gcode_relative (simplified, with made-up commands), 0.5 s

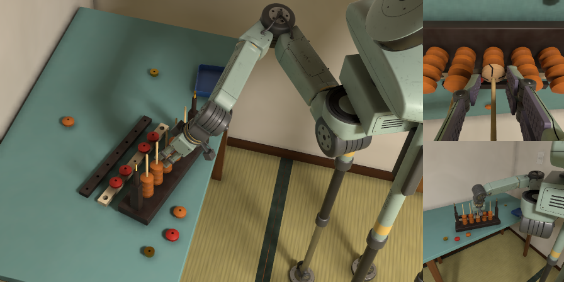R 648 -145 849, 38 -32 -87, 65 76 0, 38. Base. Camera 886 1045 2300, -19 -63 -75, -98 21 7

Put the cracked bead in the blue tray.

G91 G1 X3.6 Y-3.0 Z-8.2
